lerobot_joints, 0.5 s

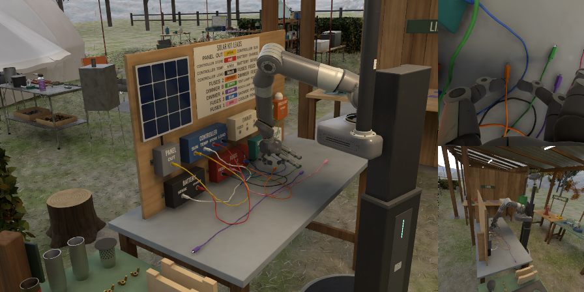R joints -48 64 -35 113 21 14 144, 548 24 45, 18 -40 -90, -79 -60 11, 22, tips 0 -24 158, 30 125 157, 0 22 160, -30 124 157. Torso joints 897. Base. Camera -923 1364 851, 78 -53 -33, -57 -82 -4
{"j1.pos": -48.0, "j2.pos": 63.8, "j3.pos": -34.5, "j4.pos": 113.0, "j5.pos": 21.1, "j6.pos": 13.8, "j7.pos": 144.1, "grip.pos": 15, "thumb_x.pos": 0.0, "thumb_y.pos": -24.1, "thumb_z.pos": 158.0, "index_x.pos": 30.3, "index_y.pos": 124.8, "index_z.pos": 156.8, "middle_x.pos": 0.0, "middle_y.pos": 21.5, "middle_z.pos": 159.9, "ring_x.pos": -30.3, "ring_y.pos": 124.4, "ring_z.pos": 157.0, "t1.pos": 897.4, "forward.pos": 0.0, "left.pos": 0.0, "turn_left.pos": 0.0}

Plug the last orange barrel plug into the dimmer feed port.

{"j1.pos": -46.3, "j2.pos": 67.0, "j3.pos": -33.6, "j4.pos": 109.4, "j5.pos": 19.7, "j6.pos": 15.6, "j7.pos": 149.2, "grip.pos": 13, "thumb_x.pos": 0.0, "thumb_y.pos": -23.1, "thumb_z.pos": 158.0, "index_x.pos": 30.3, "index_y.pos": 124.6, "index_z.pos": 157.0, "middle_x.pos": 0.0, "middle_y.pos": 20.5, "middle_z.pos": 159.9, "ring_x.pos": -30.3, "ring_y.pos": 124.4, "ring_z.pos": 157.0, "t1.pos": 896.3, "forward.pos": 0.0, "left.pos": 0.0, "turn_left.pos": 0.0}
